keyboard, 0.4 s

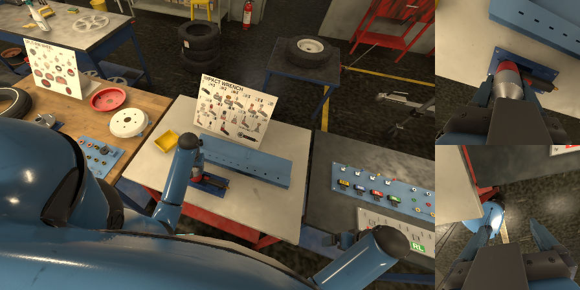R 446 747 52, 0 100 0, 94 0 -34, 94. L -101 770 373, 0 100 0, 98 0 -17, 59. Base. Camera 1723, 1 83 55, 100 -1 0

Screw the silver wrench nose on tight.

L> e48 x10
